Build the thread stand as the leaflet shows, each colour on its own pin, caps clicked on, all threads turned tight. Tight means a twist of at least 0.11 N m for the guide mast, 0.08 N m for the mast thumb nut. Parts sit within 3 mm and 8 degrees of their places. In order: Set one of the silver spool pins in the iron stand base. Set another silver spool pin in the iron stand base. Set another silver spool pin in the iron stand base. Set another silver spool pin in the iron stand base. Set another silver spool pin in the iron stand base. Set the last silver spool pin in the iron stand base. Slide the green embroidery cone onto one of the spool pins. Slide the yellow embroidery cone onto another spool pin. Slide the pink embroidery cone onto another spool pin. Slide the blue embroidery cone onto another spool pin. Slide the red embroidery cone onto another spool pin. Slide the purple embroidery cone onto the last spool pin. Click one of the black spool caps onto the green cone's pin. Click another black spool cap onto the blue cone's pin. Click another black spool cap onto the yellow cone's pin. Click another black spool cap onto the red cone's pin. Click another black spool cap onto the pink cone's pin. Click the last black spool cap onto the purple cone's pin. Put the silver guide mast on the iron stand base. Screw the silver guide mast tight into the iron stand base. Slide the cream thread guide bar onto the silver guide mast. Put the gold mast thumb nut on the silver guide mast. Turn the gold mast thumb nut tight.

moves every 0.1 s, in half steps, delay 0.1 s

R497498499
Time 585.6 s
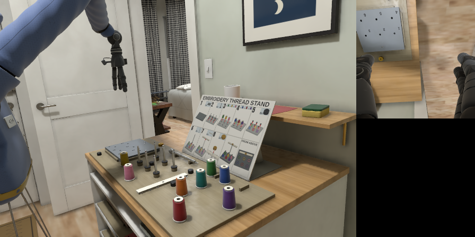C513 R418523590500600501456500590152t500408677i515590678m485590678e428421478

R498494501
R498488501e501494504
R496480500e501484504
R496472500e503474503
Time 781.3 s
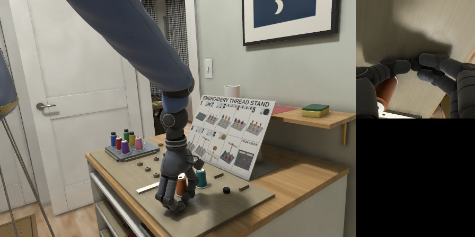C513 R496599413500600500435500424012t500480659i515515660m485514661e462452330

R496486501t500505498i500496498m500495498
R496466501
R494440507
R491416514500496500500
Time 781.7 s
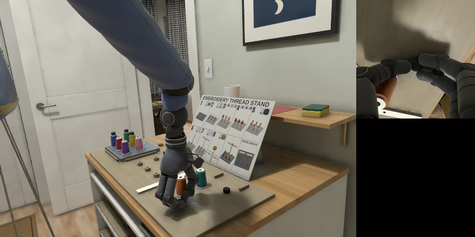C513 R496596413500600500435500424010t500481658i515514660m485512660e461451329

R482404526500492500500t500505498i500495498
R470406544498492501500t500506497m500495498e504466505
R460416563498492501500t500507497e518466525
R453430577498490501500i500494497m500494497e528470538
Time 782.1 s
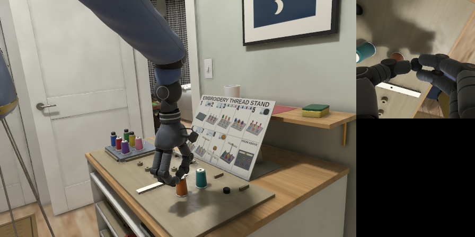C513 R493579418501600501438501422009t500481659i515514660m485512660e459445327

R447446583498488501500e534476549
R443460589499488503500
R440470593499490503500
R438478593501490502500
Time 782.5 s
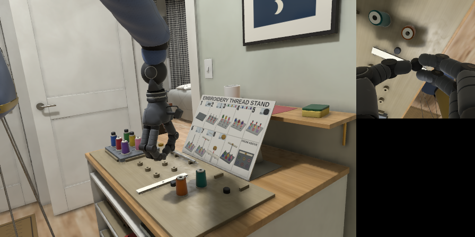C513 R483567435501600500444500417009t500482658i515514660m485512660e466439337

R439486595500490500500t500505498m500494498e545492586
R439490595500488500500i500495497m500495498e544490590
R439494595500488500500t500504498e541496600
R439496595501488502500e537502599
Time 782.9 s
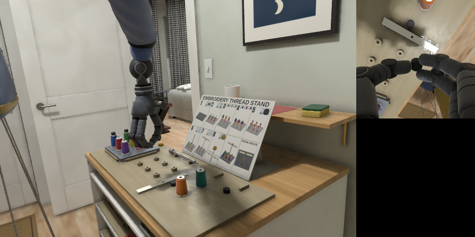C513 R470564455501600500450500413009t500482659i515514660m485512661e476437356

R439498595501488502500e534506603
R439496595501490502500t500505498e530504604
R438498593500490500500e526506610
R438498593500488500500e522506610
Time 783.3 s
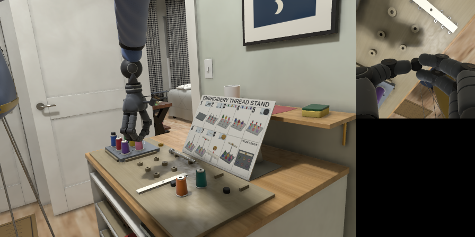C513 R458564475500600500457500410009t500481659i515514660m485512661e484437380

R439498595502488499500e515508610
R439496595502488499500e510508612
R439496595500490500500e506510614
R439496595501490502500e501506611
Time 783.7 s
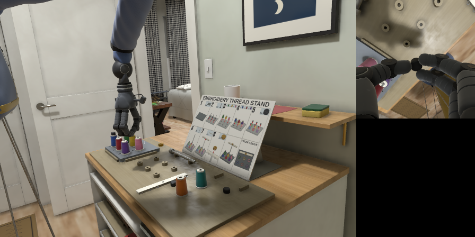C513 R445564494501600500465500406009t500481659i515514660m485512661e488438405

R439500595501490502500
R439498595502490499500
R440500593502490499500
R439500595502490499500e477484617
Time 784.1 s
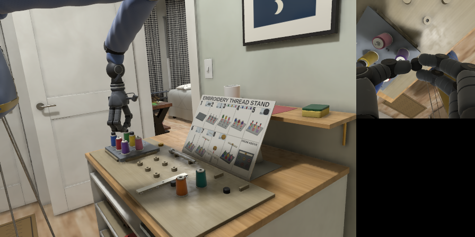C513 R433564514500600499472499404009t500481659i515514660m485512661e487439431

R440506594500490500500e470466621
R443514591500492500500e466488615
R453526572502494499500t500506497i500494497e477518578
R471538541m500494497
